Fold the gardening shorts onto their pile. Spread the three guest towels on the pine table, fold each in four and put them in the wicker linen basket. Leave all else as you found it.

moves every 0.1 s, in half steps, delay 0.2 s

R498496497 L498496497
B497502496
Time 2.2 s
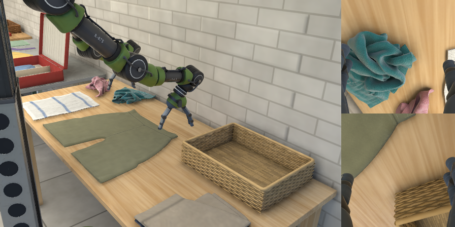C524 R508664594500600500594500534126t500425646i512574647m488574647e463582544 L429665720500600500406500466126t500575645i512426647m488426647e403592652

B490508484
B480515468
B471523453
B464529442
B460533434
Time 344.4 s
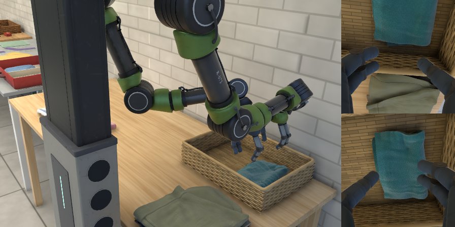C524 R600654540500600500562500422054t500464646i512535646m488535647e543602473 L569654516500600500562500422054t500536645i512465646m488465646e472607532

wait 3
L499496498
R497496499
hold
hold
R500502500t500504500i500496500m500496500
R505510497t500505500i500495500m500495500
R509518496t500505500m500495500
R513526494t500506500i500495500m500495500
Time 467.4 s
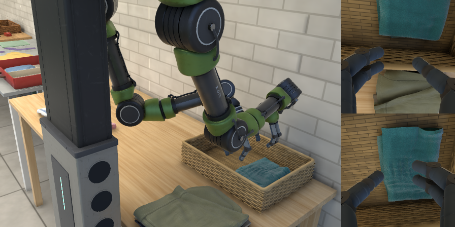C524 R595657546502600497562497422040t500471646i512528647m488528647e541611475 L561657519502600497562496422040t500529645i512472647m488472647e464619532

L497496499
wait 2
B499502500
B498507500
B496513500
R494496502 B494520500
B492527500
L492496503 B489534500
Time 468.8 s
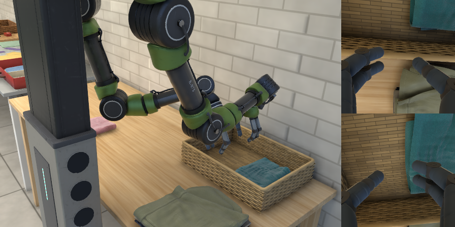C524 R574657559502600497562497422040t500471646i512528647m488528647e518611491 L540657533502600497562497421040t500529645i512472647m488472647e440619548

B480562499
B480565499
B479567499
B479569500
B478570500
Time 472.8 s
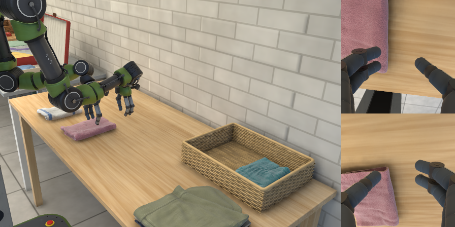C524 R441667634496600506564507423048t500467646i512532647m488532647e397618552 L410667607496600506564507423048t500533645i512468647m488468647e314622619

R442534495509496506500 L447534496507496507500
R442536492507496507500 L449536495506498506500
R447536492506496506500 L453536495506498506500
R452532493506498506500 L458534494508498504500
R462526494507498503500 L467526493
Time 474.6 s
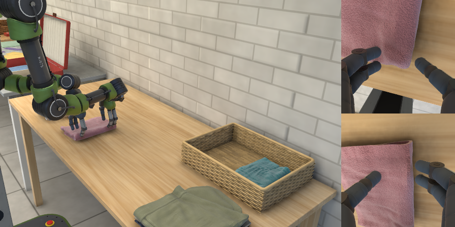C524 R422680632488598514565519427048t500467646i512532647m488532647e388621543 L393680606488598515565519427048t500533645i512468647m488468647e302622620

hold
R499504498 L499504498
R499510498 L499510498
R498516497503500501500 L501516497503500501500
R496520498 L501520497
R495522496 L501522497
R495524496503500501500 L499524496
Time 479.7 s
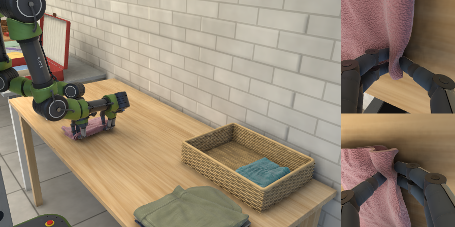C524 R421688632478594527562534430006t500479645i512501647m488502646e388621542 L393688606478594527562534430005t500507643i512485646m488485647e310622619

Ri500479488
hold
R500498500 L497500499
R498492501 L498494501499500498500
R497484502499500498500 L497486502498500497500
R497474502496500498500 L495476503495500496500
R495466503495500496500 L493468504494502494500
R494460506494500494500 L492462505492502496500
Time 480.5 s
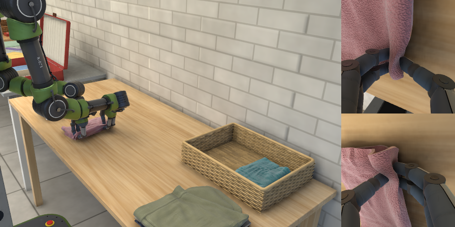C524 R421687632479594526563534430004t500480645i512501646m488502646e388621542 L393687606479594526563533430005t500507643i512485646m488485646e309622620

R491454508491502494500 L490456507491502494500
R489448509490502492500 L489450512491500494500
R489444512490502492500 L485444514490500492500
R487440513490500492500t500526488 L485440517490500492500
R487440516490500492500 L483440521490502492500
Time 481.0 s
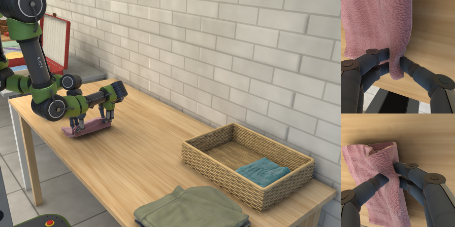C524 R420677634484597520564526427004t500480645i512501646m488502646e387622542 L391677608484597520563525427005t500508644i512485646m488486646e303622620

R488440518490500492500 L483440521490502492500
R488440518489502490500 L484442520490502492500
R491440515489502490500 L488442518490502492500
R495440511489502490500 L493442514490502492500
R501442509490502492500 L499442513490502492500
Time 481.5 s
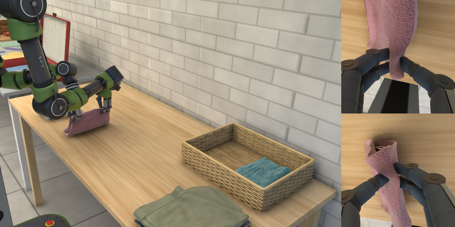C524 R417665638490599513565516425003t500481644i512501646m488502646e388621545 L388665612490599512564516425005t500508644i512486646m488486646e298621619

R507440510490504492500 L503442512490502492500
R515440512492504491500 L510442515492502491500
R519442514492504491500 L517442518493502490500
R525442520493502490500 L523442521493502490500
R528444520495502492500 L527444523495502492500
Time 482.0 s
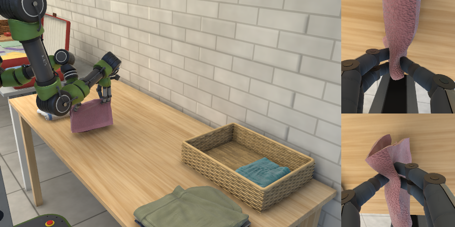C524 R419654640496600506564508423003t500481644i512501647m488502646e389620550 L389654615496600506563507423005t500508644i512486646m488486646e298621618

R531446522497502492500 L529448526497502492500
R533450524497502492500 L529452526498502494500
R533456524498502494500 L531456525498502494500
R533458524 L531458525
R534462526499500496500 L532462527501500497500
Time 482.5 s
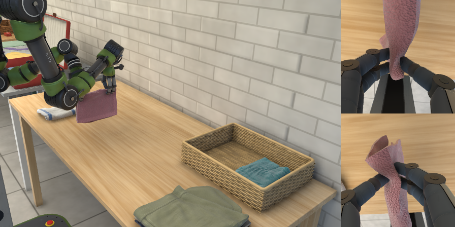C524 R426644644502600503563501422003t500481644i512501647m488502646e394617558 L395644620502600503563501422005t500508644i512486646m488486646e305622618

R535464527 L534464526502500496500
R536466529502500496500 L538466528
R539466530 L539468530502500496500
R540470531504500495500 L540470531502500496500
R541472530504500495500 L540472531504500495500
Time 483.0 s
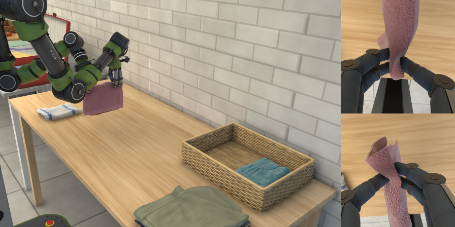C524 R433636650504600503563500422003t500481644i512501647m488502646e400614566 L403637626504600503562500422005t500508644i512486646m488486646e315622620

R540476531504500495500 L540476531
R536478529 L538478528502500496500
R532482527503500498500 L534482526503500498500
R529486522503500498500 L529486522503500498500
R524488518 L522490519
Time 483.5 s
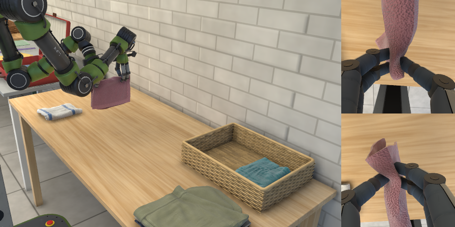C524 R443631658507600505563500422003t500481644i512501647m488502646e406608574 L413632634507600505562500422004t500508644i512486646m488486646e327621624

R519490514502500496500 L517492515
L510492508501500497500
R505494504
hold
hold
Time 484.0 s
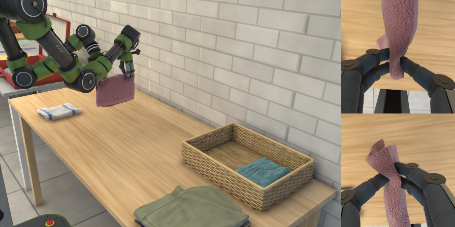C524 R447630661508599507563500422003t500481644i512501647m488502646e408606576 L416630637508599506563500422004t500508644i512486646m488486646e331620625

L499498498
hold
hold
hold
hold
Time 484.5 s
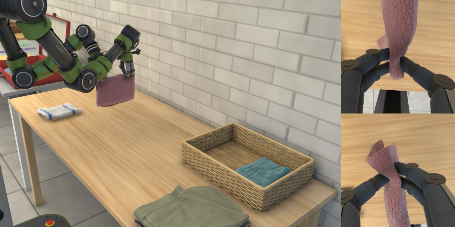C524 R447630661509599507563500422003t500481644i512501647m488502646e408606577 L416630637508599506563500422004t500508644i512486646m488486646e331620625

hold
hold
hold
hold
hold
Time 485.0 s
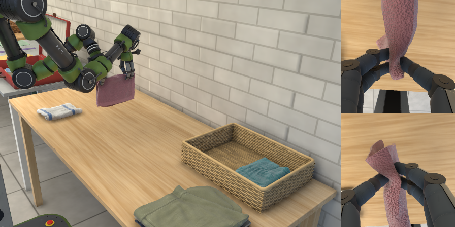C524 R447630661509599507563500422003t500481644i512501647m488502646e408606577 L416630637508599506563500422004t500508644i512486646m488486646e331620625

hold
hold
hold
hold
hold
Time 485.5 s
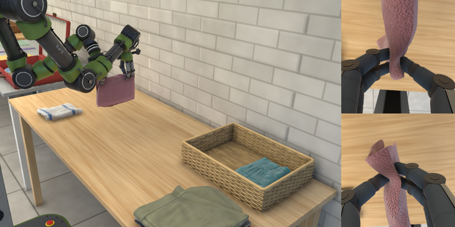C524 R447630661509599507563500422003t500481644i512501647m488502646e408606577 L416630637508599506563500422004t500508644i512486646m488486646e331620625

hold
hold
hold
hold
hold
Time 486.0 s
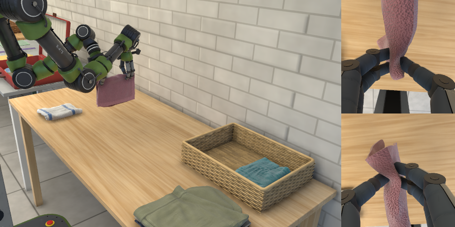C524 R447630661509599507563500422003t500481644i512501647m488502646e408606577 L416630637508599506563500422004t500508644i512486646m488486646e331620625

hold
hold
hold
hold
hold
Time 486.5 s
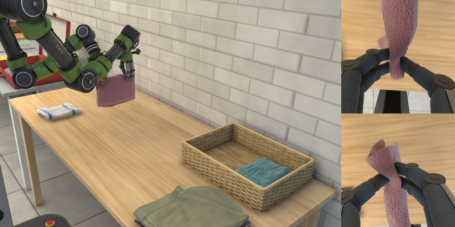C524 R447630661509599507563500422003t500481644i512501647m488502646e408606577 L416630637508599506563500422004t500508644i512486646m488486646e331620625

hold
B500499500
B502496500
B504489500
B507481500
B509474500
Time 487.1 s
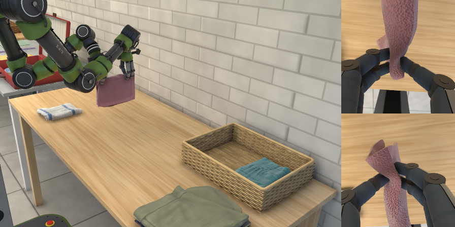C524 R447630661509599507563500422003t500481644i512501647m488502646e409606576 L417630637509599506563500422004t500508644i512486646m488486646e331620625

R506498491501502502500 B512467501
B514460501
B516454501
B518450500
R499496498 B520445500
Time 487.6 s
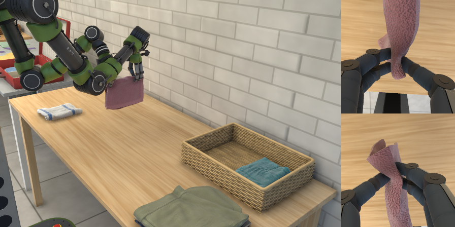C524 R463630651508599507563500422003t500481644i512501647m488502646e427606565 L432630627508599506563500422004t500508644i512486646m488486646e349620614

B521441501
B523437501
B524435501
B524433501
B524432501
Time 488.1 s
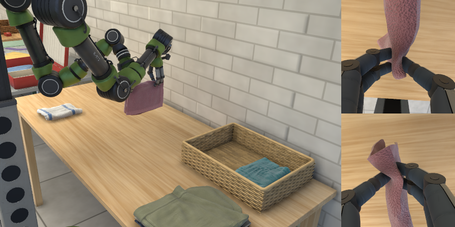C524 R491630634508599507563500422003t500481644i512501647m488502646e456606547 L460630610509599506563500422004t500508644i512486646m488486646e378620596

B524432500
B524433500
B523435501
B523438501
B522441501
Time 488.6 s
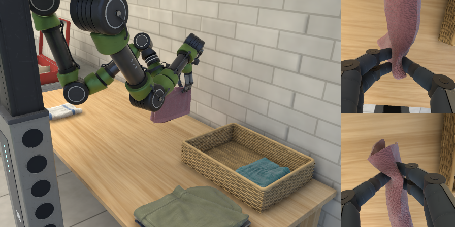C524 R523630613508599507563500422003t500481644i512501647m488502646e489606527 L493630589508599507563500422004t500508644i512486646m488486646e411620575

B520444501
B518449501
B516454500
B514460500
B512466500
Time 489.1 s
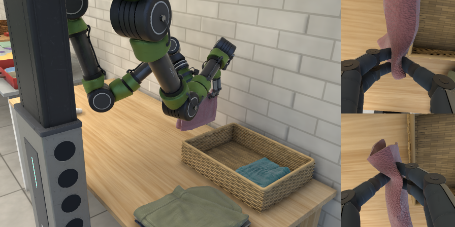C524 R548630598508599507563501422003t500481644i512501647m488502646e511606514 L519631574508599507563500423004t500508644i512486646m488486646e432620562

B510474500
B507481500
B504488501
hold
hold
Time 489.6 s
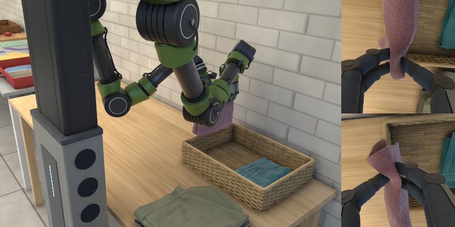C524 R564630589508599507563501422003t500481644i512501647m488502646e527606504 L534631564508599507563500423004t500508644i512486646m488486646e449620552

hold
hold
hold
hold
hold
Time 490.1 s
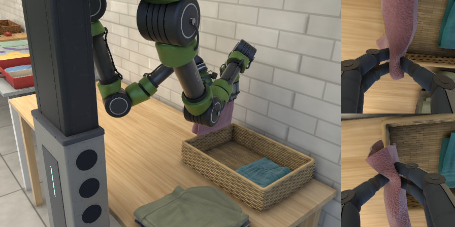C524 R564630589508599507563500423003t500481644i512501647m488502646e527606504 L534630565508599506563500423004t500508644i512486646m488486646e449620552

hold
hold
hold
hold
hold
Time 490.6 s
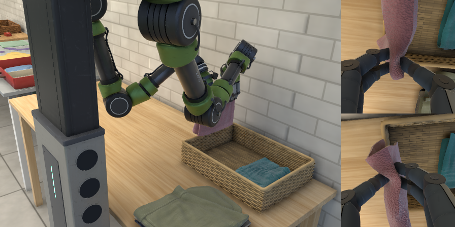C524 R564630589508599507563500423003t500481644i512501647m488502646e527606504 L534630564508599506563500423004t500508644i512486646m488486646e449620552

R504500495 L504500495
R509504492 L507504493
R513510487498502501500 L511510488498502501500
R515514486497502502500 L515514486
R516520485497502502500 L516518485497502502500
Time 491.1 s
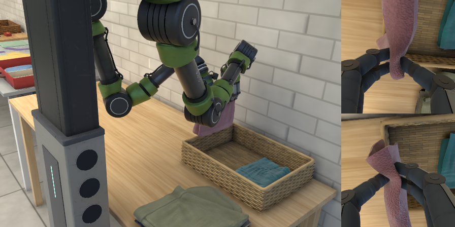C524 R565631588508599507563500423003t500481644i512501647m488502646e527606503 L535631564508599506563500423004t500508644i512486646m488486646e449620552

R516524485497502502500 L516524487497502502500
R512530490497502502500 L511528491497502502500
R507534493498502504500 L507534493498502504500
R501538497496500505500 L501538497498502504500
R498540501 L497540499498500504500
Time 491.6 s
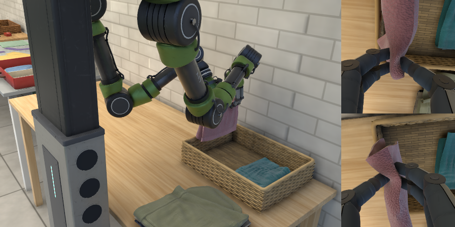C524 R568637585506600504562500422003t500481644i512501647m488502646e528607502 L538636561506600504562499422004t500508644i512486646m488486646e450620551

R495542503498500504500 L495542503496500505500
R493542504498500504500 L493542504
R491542508499500506500 L491542508499498506500
R489540509501498504500 L491542508502498506500
R490540511503498505500 L489540509503498508500
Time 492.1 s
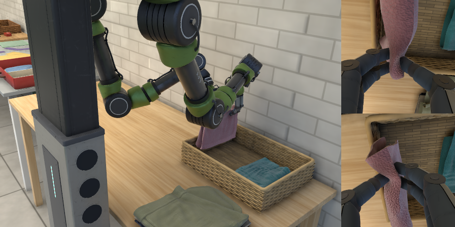C524 R568645586503600502562500422003t500481644i512501647m488502646e528607502 L538645562503600502562500422004t500508644i512486646m488486646e448620551

R491538508504498507500 L491540508503498508500
R498538501505500508500 L497538502505498508500
R503536493508500509500 L503538493508500509500
R511536483509500511500 L511536483510502508500
R515534476512502511500 L515534476511502510500
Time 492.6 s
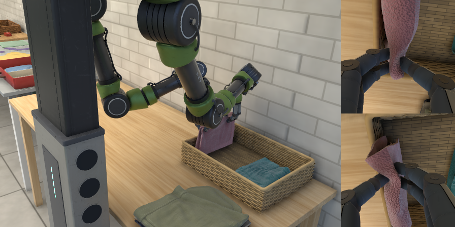C524 R567654588498600504563504422003t500481644i512501647m488502646e528606502 L536654564497600504563505423004t500508644i512486646m488486646e447620551

R520532472512502511500 L520532472511502510500
R521530470512502511500 L521530470512502511500
R522528469512500511500 L521528470514502510500
R522524469514500510500 L522524469513500508500
R522522469513500508500 L522520469513500508500
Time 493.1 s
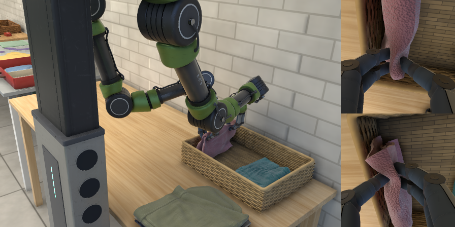C524 R570663583490599512562516423003t500481644i512501646m488502646e531608496 L540663559489599513561517423004t500507643i512485646m488486646e452619549

R522520469513500508500 L522520469512500507500
R524520467510500508500 L524518467510500508500
R523518466510500508500 L525518465510500508500
R525518465510500508500 L525518465510500508500
R525518465510500508500 L525518465509500506500
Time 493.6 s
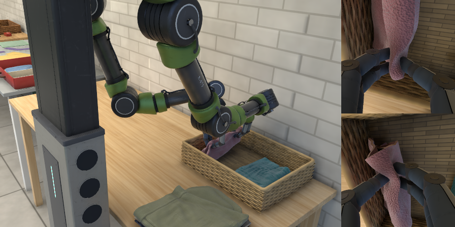C524 R575668578484597520560526425003t500481644i512501646m488502646e533609493 L545668554484596521560526424004t500507643i512485646m488486646e458618548

R526518466509500506500 L525518465509500506500
R524518467509500506500 L524518467509500506500
R522518469506500506500 L524518467508500504500
R522518469506500506500 L522518469506500506500
R524518467505500504500 L522518469505500504500
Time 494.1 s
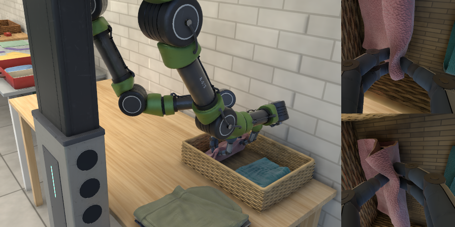C524 R581673570478594528559535427003t500480644i512501646m488501646e537609489 L551673546478593528558536427004t500507643i512485647m488486646e467614544

R522518469505500504500 L522518469505500504500
R522516469505500504500 L521518470504500502500
R519516471 L519516471504500502500
R517514475504500502500 L517514475
R515510478 L515512478503500501500
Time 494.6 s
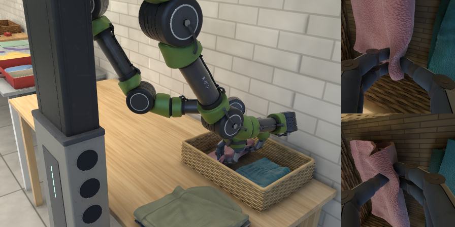C524 R586677563475592531558540429003t500480645i512500646m488501645e541607488 L556677539474591532557541428004t500507643i512485647m488486646e475610541

R511506483503502501500 L512508482
R507504486501502502500 L507506486
R503502491
hold
hold
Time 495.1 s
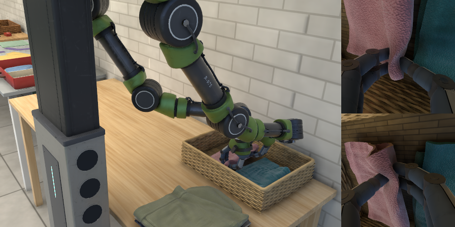C524 R589680560474591533557542429003t500480645i512500646m488501645e544606487 L559680535474591533557542429004t500507643i512485647m488486646e479608539

hold
hold
hold
R496496501
L496496501
hold
R496494501
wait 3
R499496498499500498500i500480489 L499496498499500498500t500479488m500521491
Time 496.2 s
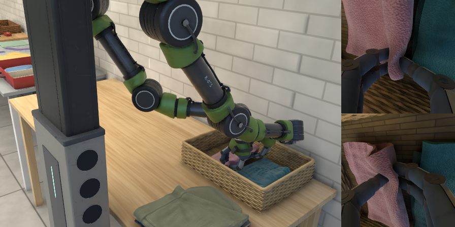C524 R589680559474591533556542429003t500480645i512500646m488501645e544606487 L559680535474591533557542429004t500507643i512485647m488486646e479608539

R501494494497500495500t500519492i500490493m500492494 L501494497495500496500t500487493i500515494m500514494
R503492493493500493500t500506498i500509499m500509499 L503494493492500496500t500504500i500501498m500501498
R503492493493500493500t500496501i500522500m500521501 L503494493491500494500t500516502i500492500m500492500
R503492493491500494500t500493501i500522500m500521501 L503494493493500493500t500518502i500491500m500490500
R504492492491500494500t500491502i500520500m500519501 L503494493493500493500t500517501i500491500m500490500
R504492492493500493500t500496501i500509501m500508501 L504494492491500494500t500508501i500496500m500495500
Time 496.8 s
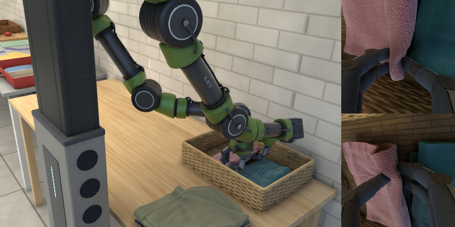C524 R590680558477592530558538428011t500482644i512509646m488510645e543606486 L560680534476592530558538428012t500513644i512483646m488483646e478608540

R503494491493500493500i500502500m500502500 L504494492491500494500t500501500m500499500
R502494492493500493500i500498500m500498500 L503494493491500494500
R502492492491500494500i500498500 L503494493492500491500t500498500
R505490489490500492500 L505490489490500492500
R507488486489500490500 L510488486489500490500t500499500
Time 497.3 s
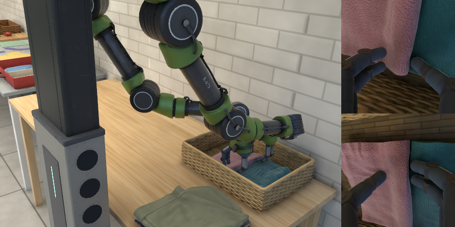C524 R592679556482595524559530426033t500474646i512525646m488525646e541607486 L562679532481595524559530426034t500526645i512476646m488475646e476610541

R511488483488500489500 L511486483489500490500
R511486483486500490500 L511488483488500489500
R511486483486500490500 L511486483488500489500
R511482483487500492500 L509484485486500490500
R507472488489500490500 L505474489487500492500
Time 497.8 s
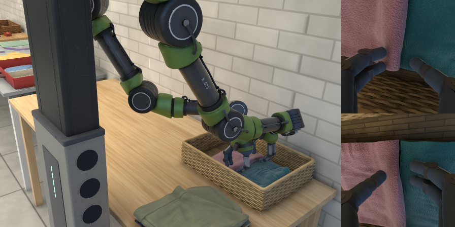C524 R594678553487598517561521424033t500475646i512524646m488524646e540608485 L564678529487598517561521424033t500525645i512476646m488476646e475610541

R501462494489500490500 L501462494487500492500
R497452499488500489500 L497452499489500490500
R496452501489500490500 L497452502489500490500
R496464501491500494500 L496464501
R496478501 L498480501495500496500
